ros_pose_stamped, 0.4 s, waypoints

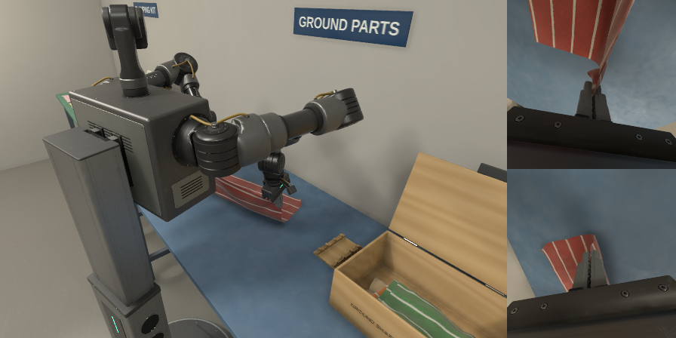R 419 -200 121, 27 1 -96, -96 0 -27, 2. L 420 215 122, 24 25 -94, -97 0 -24, 2. Base. Camera -370 -711 803, 68 54 -49, 62 -79 -1
right_pose: {position: {x: 0.4187, y: -0.2003, z: 0.1206}, orientation: {x: -0.700, y: 0.702, z: -0.094, w: 0.099}}
right_gripper: {position: 0.0019}
left_pose: {position: {x: 0.4200, y: 0.2153, z: 0.1217}, orientation: {x: -0.708, y: 0.684, z: 0.003, w: 0.175}}
left_gripper: {position: 0.0018}
base: {forward: 0.0000, left: 0.0000, turn_left: 0.000}

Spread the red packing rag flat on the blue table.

right_pose: {position: {x: 0.3777, y: -0.2005, z: 0.0753}, orientation: {x: -0.698, y: 0.700, z: -0.106, w: 0.109}}
right_gripper: {position: 0.0000}
left_pose: {position: {x: 0.3781, y: 0.2156, z: 0.0771}, orientation: {x: -0.708, y: 0.686, z: 0.006, w: 0.168}}
left_gripper: {position: 0.0004}
base: {forward: -0.0004, left: 0.0000, turn_left: 0.000}
